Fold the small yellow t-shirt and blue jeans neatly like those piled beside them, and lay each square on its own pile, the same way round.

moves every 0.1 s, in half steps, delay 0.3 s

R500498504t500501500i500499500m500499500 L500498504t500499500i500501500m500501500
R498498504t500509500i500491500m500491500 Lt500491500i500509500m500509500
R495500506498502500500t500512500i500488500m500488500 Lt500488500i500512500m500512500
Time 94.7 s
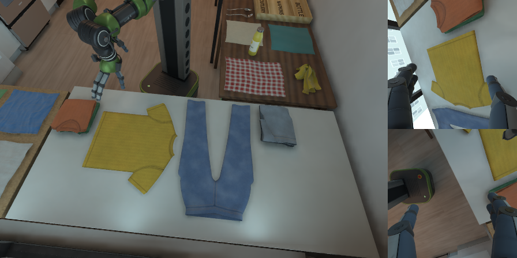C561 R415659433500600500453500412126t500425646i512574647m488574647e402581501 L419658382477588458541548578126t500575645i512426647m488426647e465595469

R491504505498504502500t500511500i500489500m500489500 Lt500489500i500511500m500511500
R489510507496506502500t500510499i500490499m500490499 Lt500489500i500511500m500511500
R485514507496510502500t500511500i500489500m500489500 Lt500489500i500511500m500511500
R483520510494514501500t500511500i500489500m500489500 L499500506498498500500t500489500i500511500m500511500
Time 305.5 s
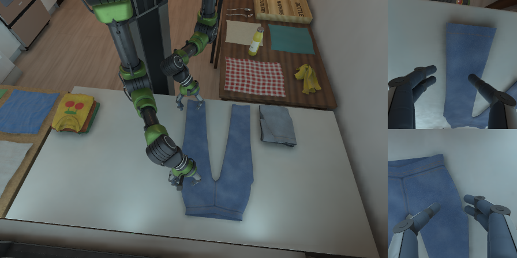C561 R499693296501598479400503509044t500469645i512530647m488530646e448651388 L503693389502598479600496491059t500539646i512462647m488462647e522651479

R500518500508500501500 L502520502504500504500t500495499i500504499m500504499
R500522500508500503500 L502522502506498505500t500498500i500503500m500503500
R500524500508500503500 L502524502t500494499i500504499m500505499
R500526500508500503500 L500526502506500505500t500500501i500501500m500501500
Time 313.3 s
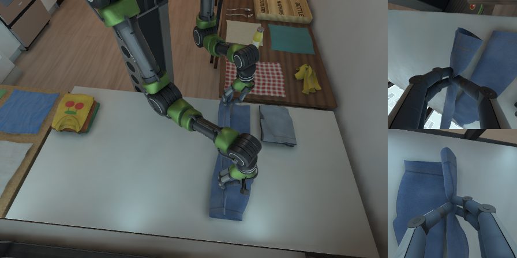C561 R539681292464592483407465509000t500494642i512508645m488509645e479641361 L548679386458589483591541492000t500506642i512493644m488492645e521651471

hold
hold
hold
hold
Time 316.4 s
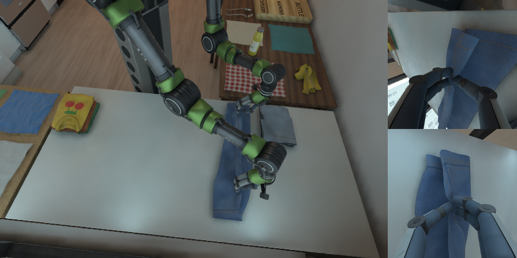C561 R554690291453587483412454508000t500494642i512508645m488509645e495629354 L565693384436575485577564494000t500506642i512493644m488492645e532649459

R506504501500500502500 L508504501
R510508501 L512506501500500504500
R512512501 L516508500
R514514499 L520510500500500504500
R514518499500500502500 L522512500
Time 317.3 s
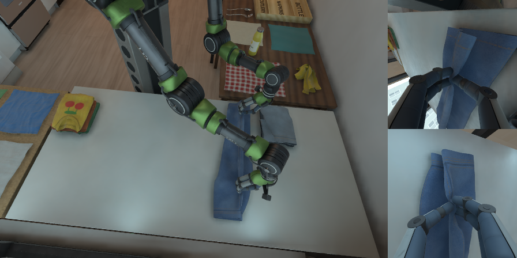C561 R557694290452586483412452508000t500494642i512508645m488509645e499626352 L569695384434573485575566493000t500506642i512493644m488492645e534649457

R508518501500500502500 L514514501
R504514500 L512510501
hold
R500502502
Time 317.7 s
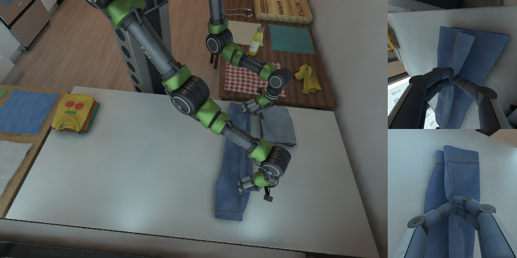C561 R559697290450585483413451508000t500494642i512508645m488509645e503622350 L573698384432572485573568493000t500506642i512493644m488492645e537648455

hold
hold
hold
R500498500500500496500t500507497i500492497m500492497 L502502502500500496500t500493497i500506498m500507497
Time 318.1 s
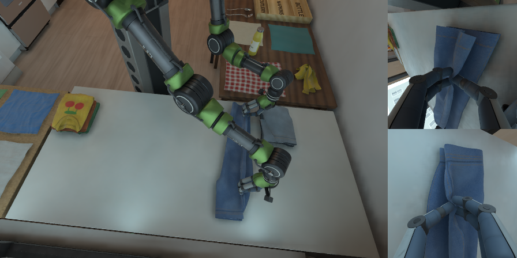C561 R560700290450585483414450508000t500494642i512508645m488509645e505620349 L574699384432572485573568493000t500506642i512493644m488492645e538647455

R504500500501500492500t500499500i500498499m500498499 L504502500499500488500t500501500i500500499m500501499
R506502501500500484500t500489503i500508501m500507501 L506502501498500476500t500511503i500491502m500492501
R506500501498500476500 L506500501497500468500t500511503
R504500502497500470500t500483503i500515502m500514502 L504498500498500460500t500517503i500485502m500486502
R502498500497500468500t500493501i500506501m500506501 L504498500496500455500t500511502i500494501m500494501
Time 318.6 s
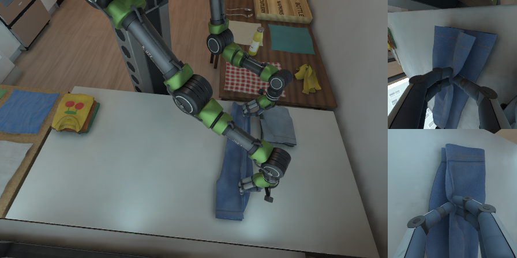C561 R561700290452586484412453508000t500493642i512508645m488509645e504620349 L575700384435574485576565493000t500507642i512492644m488492645e538648455

R502498500497500466500t500491500i500509500m500509500 L504498500496500453500t500516501i500491501m500490501
R502498500497500466500t500497500i500504500m500504500 L506496501496500453500t500510500i500496500m500496500
R504498502497500464500t500493500i500508500m500508500 L504496500496500453500t500513499i500492500m500492500
R502498502497500464500 L502496500497500451500
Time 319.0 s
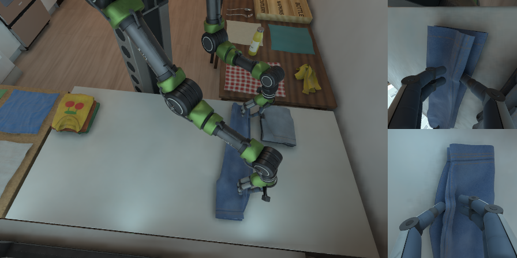C561 R562700290465592482406466509024t500479646i512520647m488520647e497628353 L576700384451585484587549493023t500521645i512480646m488481647e532649459

R500496500495500463500 L498496502495500451500t500499500
R496494502495500465500 L496492502494500453500t500495500
R494492501495500467500 L494492501494500455500t500494500
R494492501497500470500 L494492501496500459500
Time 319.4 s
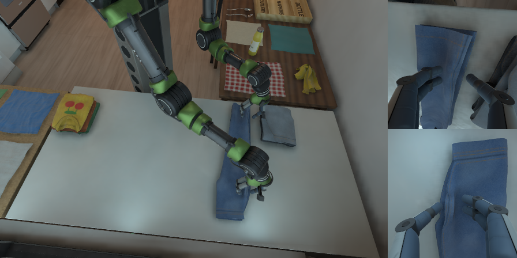C561 R563700290487597481401489509038t500472645i512527647m488527647e488635357 L578700383479596482598520492045t500536645i512473647m488473647e525651466

L494494501499500472500t500498500
R498498502499500488500 L496496502500500484500
hold
hold
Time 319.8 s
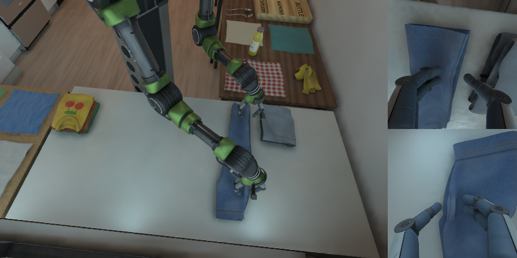C561 R563699290506597478401508509040t500471645i512528647m488528647e479641361 L578699384504598479599494491041t500530645i512472647m488472647e519651473

hold
R498498502
hold
hold
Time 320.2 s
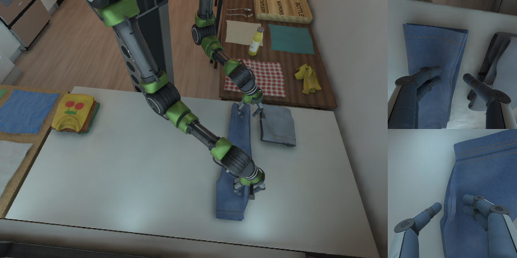C561 R563699290509597478401511509040t500471645i512528647m488528647e477642362 L578699384509597479599489491040t500529645i512472647m488472647e519651475

hold
L498498500
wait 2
R497488494494494503500t500498500i500502500m500502500 L496488496494494503500t500502500i500498500m500498500
R495478485487490507500 L495478491487490507500
R492468477481484510500 L493470487481484510500
R490464473479482512500 L493468485479482512500
R491460469477480512500 L494466483477478514500
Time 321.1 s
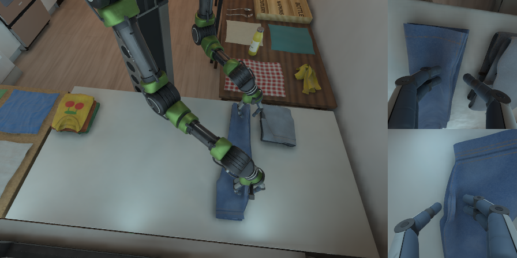C561 R563699290509597477401511508040t500471645i512528647m488528647e477642362 L577698383508597478599490492040t500529645i512472647m488472647e519651475

R491460467475478514500 L494464481476476516500
R491462465472476515500 L494466479474474516500
R491466465470472517500 L496468478472472517500
R493470463468470517500 L496474478470470517500
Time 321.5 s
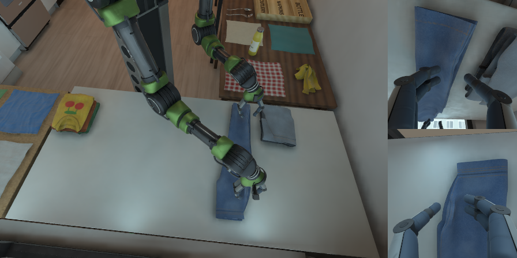C561 R562693285505594467400505498043t500469645i512530647m488530647e478642362 L576693380505595468600496503043t500531645i512470647m488470647e519651475

R494474461468470517500 L498478476470470519500
R496476461466468519500 L500482478470468519500
R498478460466466521500 L502482478468466521500
R500476462464464523500 L504480478466462523500
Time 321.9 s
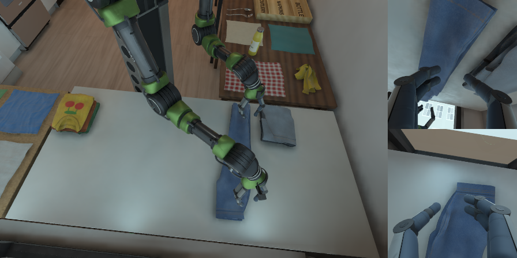C561 R560687278503588452402494482044t500469645i512530647m488530647e478641361 L576688376502589454598508519043t500531645i512470647m488470647e519651475

R502474462464464523500 L506478478466462523500
R504470462464462525500 L508476481466460525500
R506470462464460525500 L512474481466458525500
R509468465461460526500 L514474483463456527500
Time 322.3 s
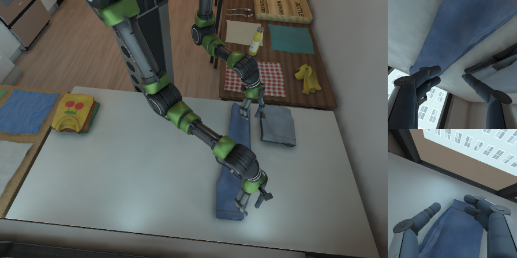C561 R560684271504577437409477466044t500469645i512530647m488530647e479640360 L576684372502579438591525535043t500531645i512470647m488470647e519651475

R511468467461458526500 L517472486463456527500
R515466471461456528500 L521472490463454529500
R517466473463454529500 L523472494465452529500
R520468478463454531500 L524474498465452531500
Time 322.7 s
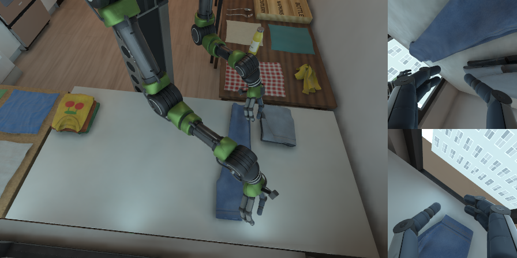C561 R561678264510563423423456454044t500469645i512530647m488530647e480640359 L578680368508566425575546548043t500531645i512470647m488470647e518651475

R522470480463452533500 L528474501465450531500
R524472484461452532500 L530476505465450531500
R523472488463450533500 L531476507465448533500
R525474492463450535500 L531480511467448533500
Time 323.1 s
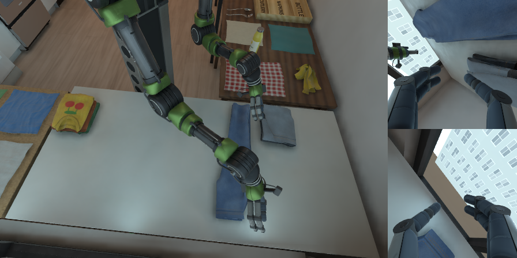C561 R564673259522547415445434449044t500469645i512530647m488530647e480639358 L582675366520551416551567554043t500531645i512470647m488470647e518651476

R526476496465448535500 L533480515467446535500
R526482500464448537500 L532484521467446535500
R526486504466448537500 L532488523467444535500
R523490508466448539500 L530492527468444537500
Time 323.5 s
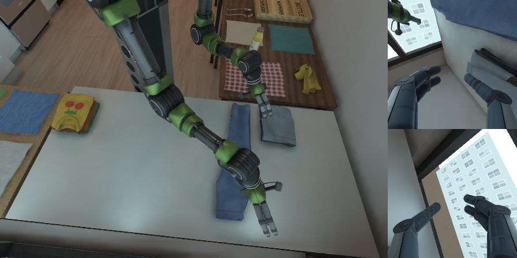C561 R568669256537536414471417453044t500469645i512530647m488530647e481638356 L587672366535541416525583550043t500531645i512470647m488470647e518651476

R521492510468448539500 L527494531470444537500
R519496514468446539500 L525498534470446537500
R517500516470446539500 L523502536472446538500
R514504519472446540500 L521506538472446540500
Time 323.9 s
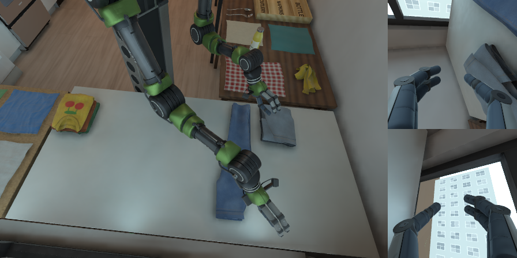C561 R574665256557528423506405470044t500469645i512530647m488530647e482637355 L594669370556534424488594533043t500531645i512470647m488470647e517651477

R510508519472448542500 L517510538474444540500
R506512521474448542500 L512512539474444540500
R502516520474448542500 L508514539476446540500
R496518522476448542500 L502516540476446540500
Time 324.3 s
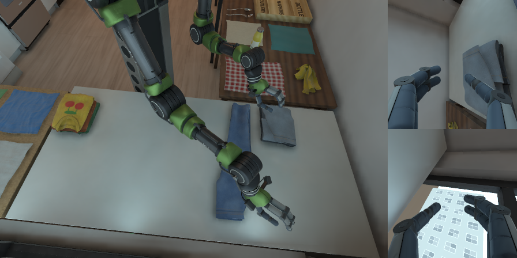C561 R577665259571530436532406490044t500469645i512530647m488530647e483636354 L598669375568536437463592512043t500531645i512470647m488470647e517651477

R492518521478448542500 L498518540478448542500
R488520521478448542500 L492520539480448542500
R484522519480450542500 L488522537480450542500
R478524518482450542500 L485522535482450541500
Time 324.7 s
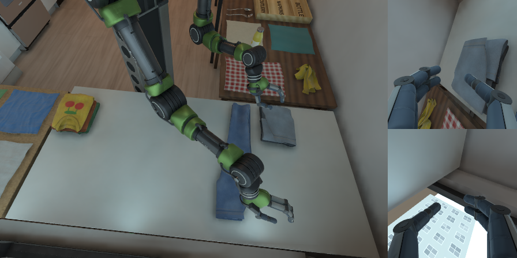C561 R579669263580542456554419521044t500469645i512530647m488530647e483636353 L601672383577547456441578480043t500531645i512470647m488470647e516651477

R474524518484452543500 L481522532482450541500
R470522517484452541500 L477520530484452541500
R466522515484454541500 L473520528484454541500
R465522511486456541500 L471520525486456541500
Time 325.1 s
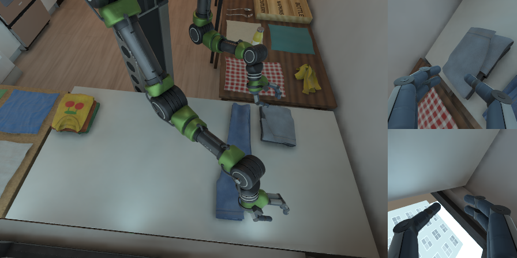C561 R576673266578558474562437547044t500469645i512530647m488530647e484634351 L599676389574562473434559453043t500531645i512470647m488470647e516651478

R461522508488456541500 L468522523486456539500
R459524508488458539500 L466524521488458539500
R457526506490458539500 L464524519488460539500
R455526506490462537500 L464524515488462537500
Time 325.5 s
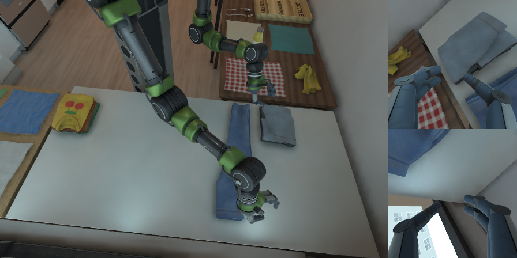C561 R571678269567574488559458569044t500469645i512530647m488530647e485634350 L595680394563576486439538431043t500531645i512470647m488470647e515651478

R456524502492462537500 L463522513490462537500
R456522502493464535500 L463520511491464535500
R456520500495466534500 L463518509491466535500
R456518498495468532500 L463518507493470533500
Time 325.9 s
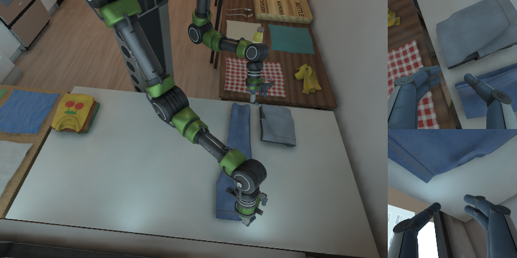C561 R564682270550587498548475584044t500469645i512530647m488530647e485633349 L589685398547588494451520415043t500531645i512470647m488470647e515651479

R458516496495470532500 L465516507493472531500
R460514496495472530500 L465514505493474529500
R462512496495474528500 L468512503493474528500
R464510497498476526500 L470510503496476526500
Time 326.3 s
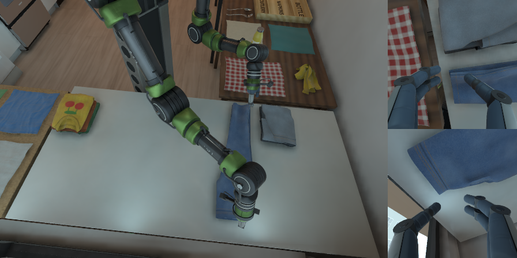C561 R556686270531595503534486593044t500469645i512530647m488530647e486632348 L582688399528596497466507406043t500531645i512470647m488470647e514651479

R466510497498476524500 L472510501496478524500
R468510495498478522500 L474510502496480522500
R472510495498482518500 L478508500496484520500
R480506498499488512500 L484506500499490514500
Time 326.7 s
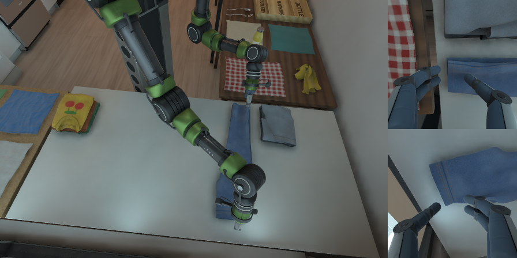C561 R549689269514599505520493598044t500469645i512530647m488530647e486632348 L576691400512599497480499402043t500531645i512470647m488470647e513651480

hold
L496500502500498502500
hold
hold
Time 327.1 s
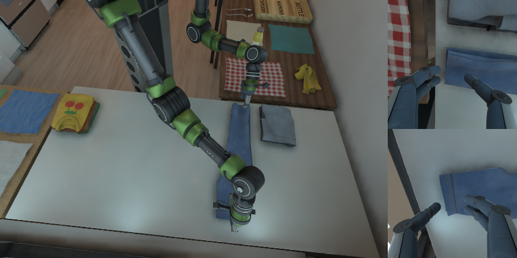C561 R544691268502600505510495599044t500469645i512530647m488530647e486631347 L572692399501600495491496401043t500531645i512470647m488470647e513651480

hold
L500502502
L500506500
L500512500
L500516500
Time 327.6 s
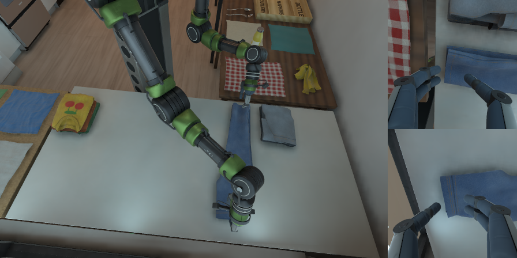C561 R544691268501600505509495599044t500469645i512530647m488530647e486631347 L572692399500600495492495400043t500531645i512470647m488470647e513651480

L498520500
L498524500502500500500
L498528500
L500528500
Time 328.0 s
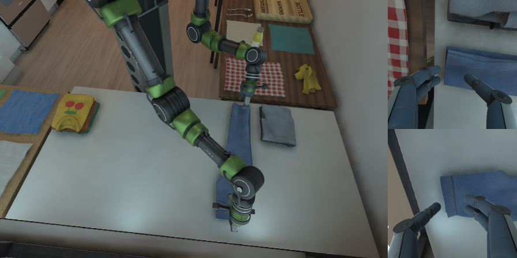C561 R544691268501600505509495599044t500469645i512530647m488530647e486631347 L572695399500600496492496400043t500531645i512470647m488470647e513651480

L500528500
L500526502
L498524502
L498522502
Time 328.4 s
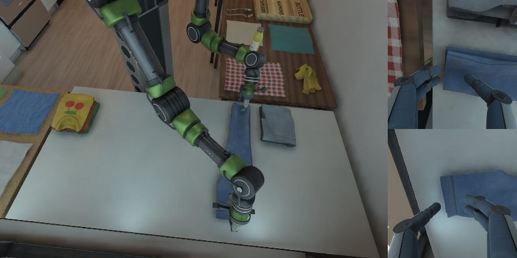C561 R544691268501600505509495599044t500469645i512530647m488530647e486631347 L572699399500600497492497400043t500531645i512470647m488470647e513651480

L498518502
L498514502
hold
L500504502
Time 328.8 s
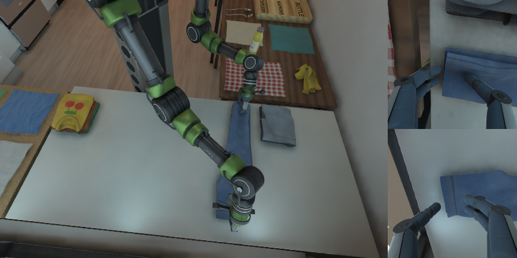C561 R544691268501600505509495599044t500469645i512530647m488530647e486631347 L572704399500600497492497400043t500531645i512470647m488470647e513651480

hold
hold
L498504500t500499500i500502500m500502500
L498504498500500500500t500494499i500505499m500505499
L498502496t500496501i500505500m500504500
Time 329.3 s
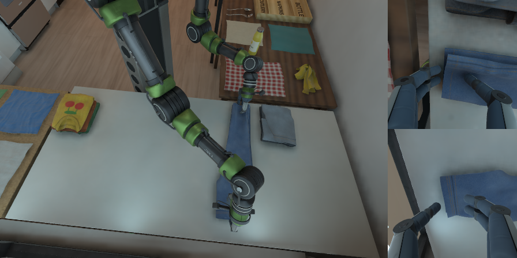C561 R544691268501600505509495599044t500469645i512530647m488530647e486631347 L572705399500600496492496400043t500531645i512470647m488470647e513651480

L499502494498500500500t500499501i500501500m500501500
L498502496t500493499i500505499m500506499
L498504496t500487496i500511497m500511497
L498504496t500485495i500513496m500514496
L499502494500500500500t500487496i500511497m500511497
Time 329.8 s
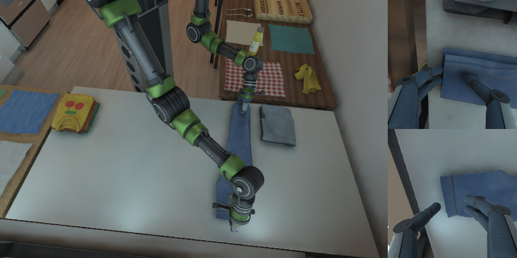C561 R544691268501600505509495599044t500469645i512530647m488530647e486631347 L572705398500600495492495400036t500527645i512474647m488474647e513651480

L499500494498500500500t500490497i500508498m500508498
L499500494t500493499i500507499m500507499
L498500496496500502500t500494499i500506499m500507499
L499500494496500502500t500494499i500506499m500507499
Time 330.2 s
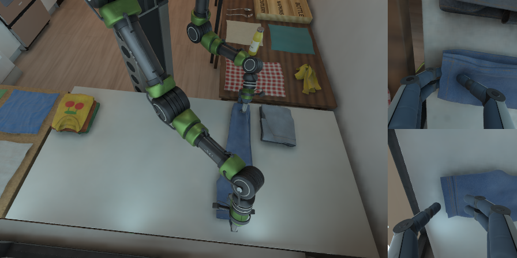C561 R544691268501600505509495599044t500469645i512530647m488530647e486631347 L572705397500600495492495400013t500515641i512484644m488484644e513651480

L499500494494500501500i500506499
L499502492492500501500t500494498i500506499m500507498
L499502494492500499500i500506499m500507498
Lt500495498i500506498m500507498
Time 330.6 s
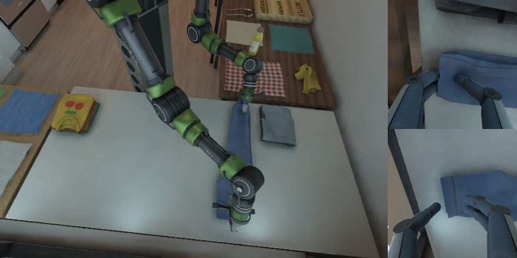C561 R544691268501600505509495599044t500469645i512530647m488530647e486631347 L572705396499600493492493401005t500510641i512488643m488488644e514651480

L498500500498500500500t500494498i500506498
Li500506498
Lm500507498
Li500507498
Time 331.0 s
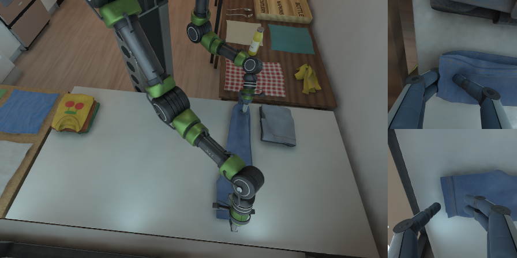C561 R544691268501600505509495599044t500469645i512530647m488530647e486631347 L572705394499599489492489401001t500508641i512490644m488490644e513651480

hold
Lt500494498
Lm500508497
hold
L498498500i500507498
L498488500498500500500t500493498
L498478498
L499470494496500500500i500507497m500508497
L499462490t500493497i500507497m500508497
